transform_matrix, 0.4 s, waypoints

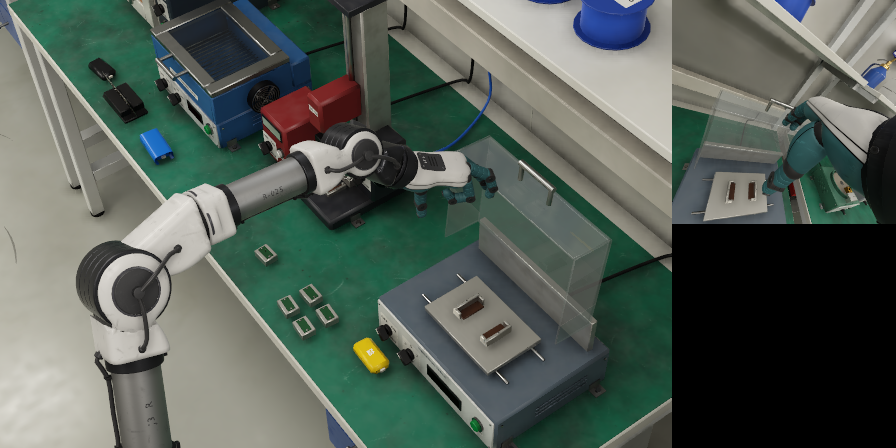R 477 -741 417, -4 -25 -97, -38 -89 25, 94, tips 15 -8 124, 24 101 125, 6 101 125, -10 40 66. Camera -471 16 1701, 59 -33 -74, -56 -83 -7
matrix: 0.923 -0.383 -0.040 0.477 -0.381 -0.891 -0.249 -0.741 0.060 0.245 -0.968 0.417; gripper: 0.094; thumb: 0.015 -0.008 0.124; index: 0.024 0.101 0.125; middle: 0.006 0.101 0.125; ring: -0.010 0.040 0.066

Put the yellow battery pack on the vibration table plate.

matrix: 0.655 -0.753 -0.065 0.510 -0.752 -0.642 -0.149 -0.678 0.071 0.146 -0.987 0.316
